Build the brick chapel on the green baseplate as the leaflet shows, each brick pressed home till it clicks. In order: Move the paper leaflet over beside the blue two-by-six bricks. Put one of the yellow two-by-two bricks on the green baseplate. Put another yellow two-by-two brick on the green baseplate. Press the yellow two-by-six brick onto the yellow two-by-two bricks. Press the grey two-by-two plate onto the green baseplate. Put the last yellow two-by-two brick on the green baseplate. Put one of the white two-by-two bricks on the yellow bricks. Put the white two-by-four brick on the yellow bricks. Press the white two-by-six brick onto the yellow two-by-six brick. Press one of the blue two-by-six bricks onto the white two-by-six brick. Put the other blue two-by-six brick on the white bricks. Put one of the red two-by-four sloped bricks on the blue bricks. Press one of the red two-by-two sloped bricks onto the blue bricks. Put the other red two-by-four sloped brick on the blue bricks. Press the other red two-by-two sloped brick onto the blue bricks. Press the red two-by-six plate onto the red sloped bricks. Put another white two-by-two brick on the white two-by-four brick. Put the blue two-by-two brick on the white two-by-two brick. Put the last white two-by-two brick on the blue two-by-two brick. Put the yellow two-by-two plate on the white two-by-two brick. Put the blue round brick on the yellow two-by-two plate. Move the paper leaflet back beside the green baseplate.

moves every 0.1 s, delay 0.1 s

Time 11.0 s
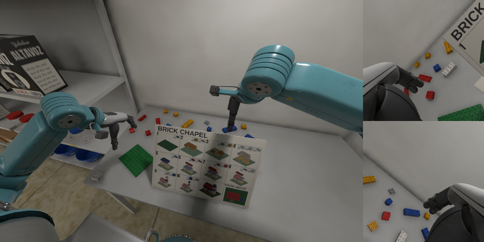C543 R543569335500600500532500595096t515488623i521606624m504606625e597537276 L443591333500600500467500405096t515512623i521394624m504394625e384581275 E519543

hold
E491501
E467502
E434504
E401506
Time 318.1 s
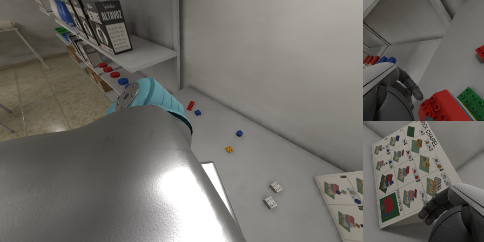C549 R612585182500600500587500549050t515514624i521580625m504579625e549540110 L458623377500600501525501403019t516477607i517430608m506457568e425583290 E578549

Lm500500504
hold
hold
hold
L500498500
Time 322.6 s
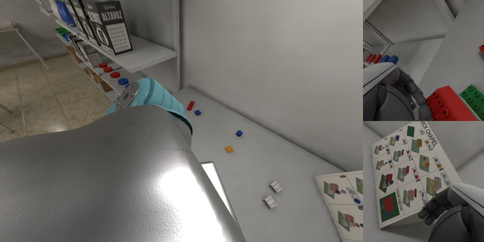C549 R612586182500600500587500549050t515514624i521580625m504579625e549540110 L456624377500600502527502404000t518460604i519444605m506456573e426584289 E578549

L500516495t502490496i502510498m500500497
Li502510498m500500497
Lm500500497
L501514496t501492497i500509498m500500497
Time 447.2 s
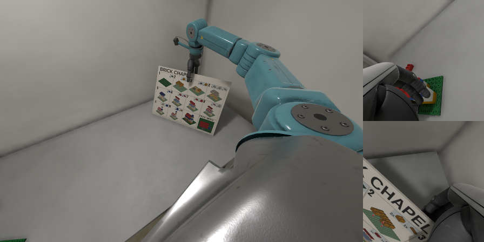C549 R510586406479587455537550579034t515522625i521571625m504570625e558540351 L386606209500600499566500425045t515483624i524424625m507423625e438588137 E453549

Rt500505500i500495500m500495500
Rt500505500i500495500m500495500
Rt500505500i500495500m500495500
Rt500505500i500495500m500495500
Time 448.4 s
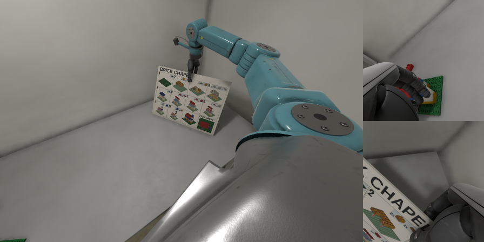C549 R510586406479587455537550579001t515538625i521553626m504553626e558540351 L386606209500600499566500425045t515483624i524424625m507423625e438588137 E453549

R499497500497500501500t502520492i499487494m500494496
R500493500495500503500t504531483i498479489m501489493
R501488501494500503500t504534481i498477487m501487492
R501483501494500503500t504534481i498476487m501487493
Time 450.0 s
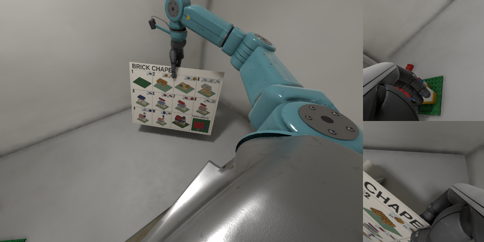C549 R489566379488581442516559579000t515539624i521551625m509552625e552535352 L386606209500600499566500425045t515483624i524424625m507423625e438588137 E453549

R467499461499490501500t506536481i498479489m496486493e483495502
R467499460499490501500e483493501
R468499460499490500500e478495501
R468499461499491500500e476495500
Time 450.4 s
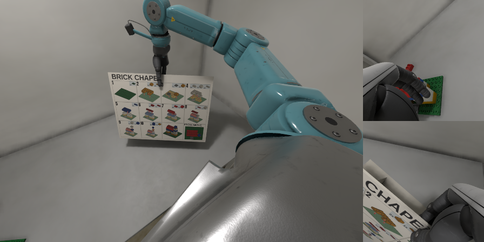C549 R476566362497581441504559581000t516539624i521551625m507552625e546532353 L386606209500600499566500425045t515483624i524424625m507423625e438588137 E453549

R468500461499491500500e474492499
R468499461499490500500e473489497
R468499461499490500500
R467499460500490501500
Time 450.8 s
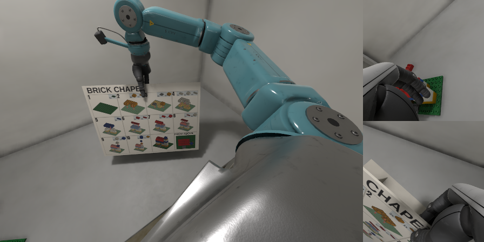C549 R462567345506580441493560580000t516539624i521551625m507552625e534530352 L386607209500600499566500425045t515483624i524424625m507423625e438588137 E453549

R467500460500490501500t507536480
R468499461499490500500
R468499461499490500500
R468499460499490500500
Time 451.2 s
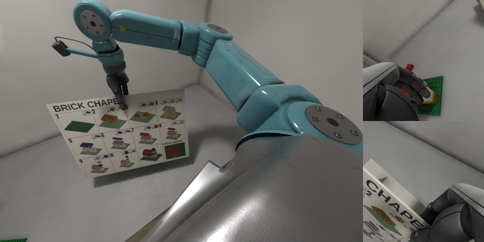C549 R449567328515580442481560578000t516539624i521551625m507552625e519528349 L386607209500600499566499425045t515483624i524424625m507423625e438588137 E453549

R468499460499491500500
R468499460500491500500
R468500460500490501500
R468500460500490501500
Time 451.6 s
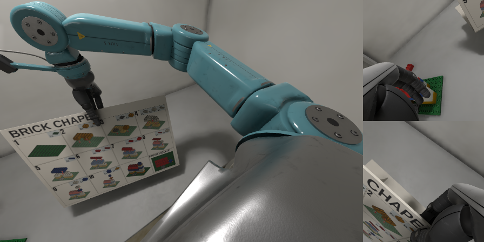C549 R435567311523580445470560575000t516539624i521551625m507552625e503527342 L386607209500600499566500425045t515483624i524424625m507423625e438588137 E453549

R468500461499490500500
R468500461499490500500
R468501460500490500500
R470502462500491501500e470494463
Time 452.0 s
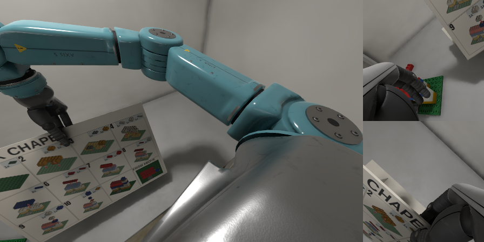C549 R422567294531580448459560569000t516539624i521551625m507552625e487527329 L386607209500600499566499425045t515483624i524424625m507423625e438588137 E453549

R474505467500493501500e477491466
R481507476500495501500e482496473
R488508485500496500500e490502482
R494508493e495504491
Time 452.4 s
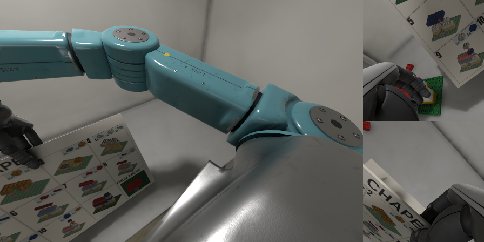C549 R412569282536580452452560565000t516539624i521551625m507552625e477524314 L386606209500600499566500425045t515483624i524424625m507423625e438588137 E453549

R498504498
Rt508536480
hold
hold
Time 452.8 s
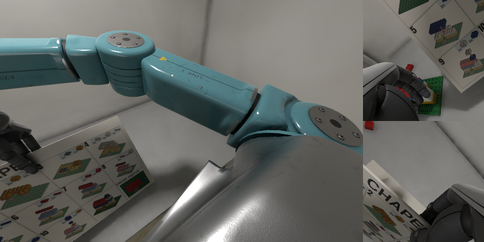C549 R411571281536580453452560564000t516539624i521551625m507552625e475525312 L386606209500600499566500425045t515483624i524424625m507423625e438588137 E453549

E507500
R500499500499500500500 E528500
E559500
E592500
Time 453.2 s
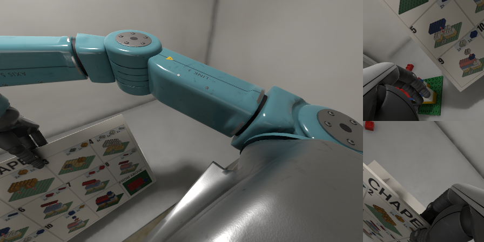C549 R415571286533580450456560567000t517539624i521551625m507551625e480525313 L384606216500600499562500421045t515483624i524424625m507423625e432588141 E457549

E620500
E638500
E645500
E639500
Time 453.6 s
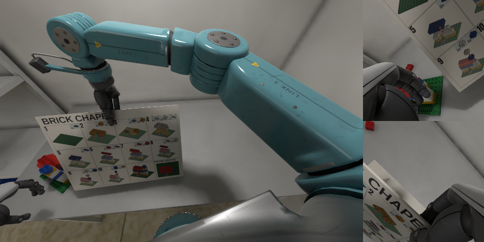C549 R451571321504580440495560580000t517539624i521551625m507551625e522525313 L391606275500600500514500401045t515483624i524424625m507423625e395588186 E486549

Ri497480490m498486492 E620500
E591500
E556500
Rm500489494
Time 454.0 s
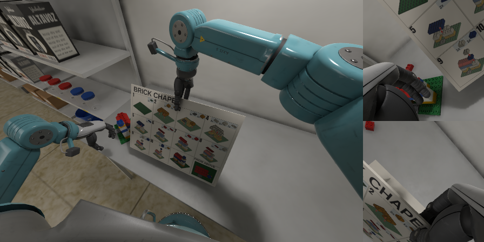C549 R500571334475580446534560572000t517539624i523551625m505551625e557525292 L424606323499600500465500406045t515483624i524424625m507423625e385588243 E515549

hold
hold
hold
hold
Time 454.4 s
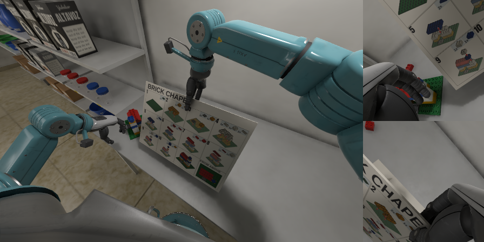C549 R506571333471580447538560570000t518540624i523552626m505551625e561525288 L430606327499600500459500409045t515483624i524424625m507423625e386588250 E519549

hold
R500507500500498500500
R500515500500497501500
R500522500500496501500
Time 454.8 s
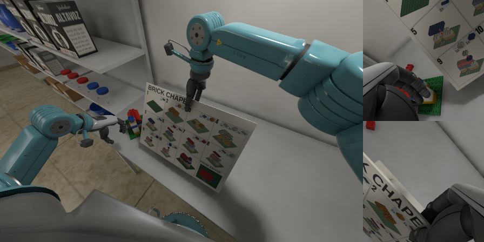C549 R506573333472580447537560571000t518540624i523552626m505551625e561525288 L430606327499600500459500409045t515483624i524424625m507423625e386588250 E519549

R500525500500497500500
R500523500
R500518500
R500512500t505536480
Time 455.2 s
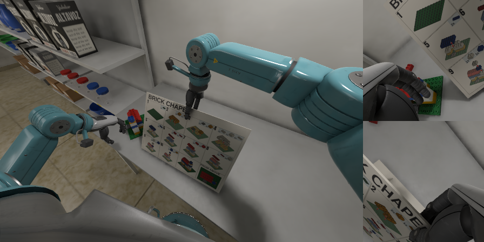C549 R506584333474580446534560572000t518540624i523552626m505551625e562531289 L430606327499600500459500409045t515483624i524424625m507423625e386588250 E519549

R500507500
R500503500
hold
hold
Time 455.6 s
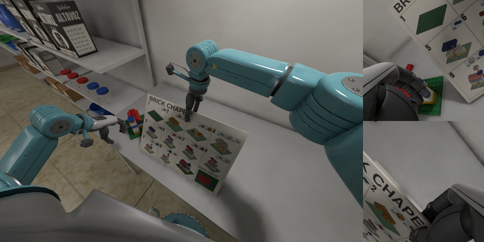C549 R506586333474580446534560572000t518540624i523552626m505551625e562533289 L430606327499600500459500409045t515483624i524424625m507423625e386588250 E519549

hold
R500500500t502519492i497489495m500495497
R500501499t499500500i500499500m500499500
R500501499500499499500t500499500i500501500m500501500
R501499500t501499500i501501500m500501500
R502495502t501499499i501502499m500502499
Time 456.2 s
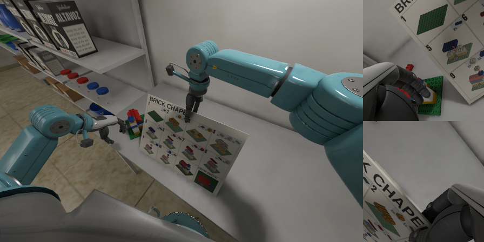C549 R506586333474580446534560573000t517537625i523553626m505552626e562533289 L430606327499600500459500409045t515483624i524424625m507423625e386588250 E519549

R503489505t500498500i501503500m500503500
R505481510t499492500i501511500m500509500
R507475513t498487500i499514500m500515501
R507473514t498484500i499517500m499514500
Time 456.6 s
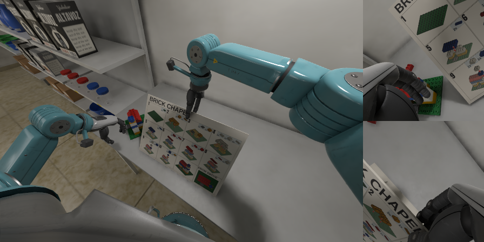C549 R507581335475580446534560573007t518534625i524557626m505556625e560530289 L430606327499600500459500409045t515483624i524424625m507423625e386588250 E519549

R507474512t498483500i498517500m499516500
R504479507t499489500m499513500
R501484503
R500483501
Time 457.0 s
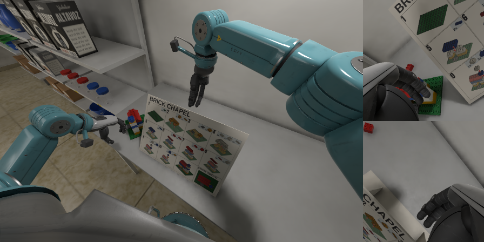C549 R510570340475580446534560573048t515515625i522579626m504577625e555524288 L430606327499600500459500409045t515483624i524424625m507423625e386588250 E519549

R500480500
R500480500
R500484499
R500490500
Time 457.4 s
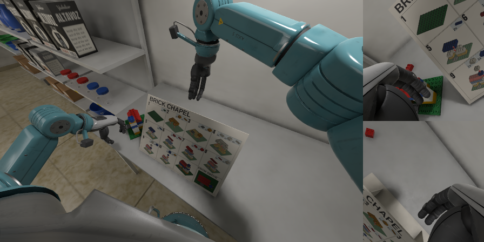C549 R510563340475580446534560573050t515514625i522580626m504579625e553521288 L430606327499600500459500409045t515483624i524424625m507423625e386588250 E519549

hold
hold
hold
L491499497t500506500i500494500m500494500
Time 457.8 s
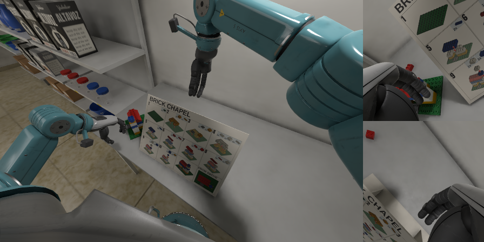C549 R510561340475580446534560573050t515514625i522580626m504579625e552520287 L430606327499600500459500409045t515483624i524424625m507423625e386588250 E519549

L481498493t500511500i500488500m500489500
L470498489t500512500i500488500m500488500
L463497487
L459497486
